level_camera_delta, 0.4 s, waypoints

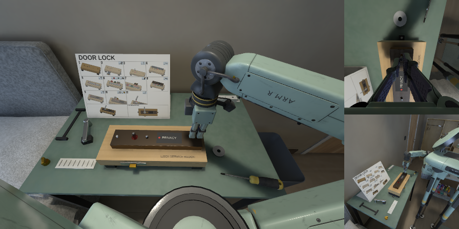R 81 381 264, 0 100 0, -2 0 -100, 8. Base. Head 22 48. Camera 534, 0 74 67, 100 0 0

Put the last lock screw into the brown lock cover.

R500510500500500500492 B500500500 E499500
